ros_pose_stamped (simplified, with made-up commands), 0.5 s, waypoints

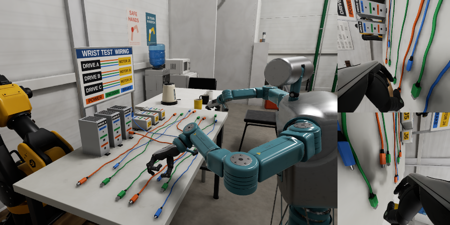R 603 -538 49, 7 -70 -71, 100 9 0, 14, tips 17 26 106, 17 67 108, 6 43 74. L 606 414 48, 0 71 -71, -100 0 0, 14, tips 17 -26 106, 17 -67 108, 6 -44 74. Base. Camera 268 1039 530, 39 -87 -30, -91 -41 -2
right_pose: {position: {x: 0.6025, y: -0.5384, z: 0.0493}, orientation: {x: 0.623, y: 0.683, z: -0.255, w: 0.283}}
right_gripper: {position: 0.0137}
right_thumb: {thumb_x: 0.0173, thumb_y: 0.0265, thumb_z: 0.1060}
right_index: {index_x: 0.0172, index_y: 0.0671, index_z: 0.1076}
right_middle: {middle_x: 0.0063, middle_y: 0.0433, middle_z: 0.0744}
left_pose: {position: {x: 0.6058, y: 0.4141, z: 0.0482}, orientation: {x: -0.654, y: 0.653, z: 0.269, w: 0.272}}
left_gripper: {position: 0.0142}
left_thumb: {thumb_x: 0.0172, thumb_y: -0.0262, thumb_z: 0.1064}
left_index: {index_x: 0.0171, index_y: -0.0673, index_z: 0.1082}
left_middle: {middle_x: 0.0064, middle_y: -0.0435, middle_z: 0.0737}
base: {forward: 0.0000, left: 0.0000, turn_left: 0.000}

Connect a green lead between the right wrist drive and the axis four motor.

right_pose: {position: {x: 0.6039, y: -0.5381, z: 0.0481}, orientation: {x: 0.623, y: 0.683, z: -0.256, w: 0.282}}
right_gripper: {position: 0.0144}
right_thumb: {thumb_x: 0.0173, thumb_y: 0.0263, thumb_z: 0.1061}
right_index: {index_x: 0.0171, index_y: 0.0671, index_z: 0.1076}
right_middle: {middle_x: 0.0063, middle_y: 0.0431, middle_z: 0.0746}
left_pose: {position: {x: 0.6071, y: 0.4136, z: 0.0475}, orientation: {x: -0.653, y: 0.653, z: 0.270, w: 0.271}}
left_gripper: {position: 0.0147}
left_thumb: {thumb_x: 0.0170, thumb_y: -0.0261, thumb_z: 0.1065}
left_index: {index_x: 0.0170, index_y: -0.0671, index_z: 0.1082}
left_middle: {middle_x: 0.0064, middle_y: -0.0436, middle_z: 0.0739}
base: {forward: -0.0234, left: -0.0001, turn_left: 0.000}
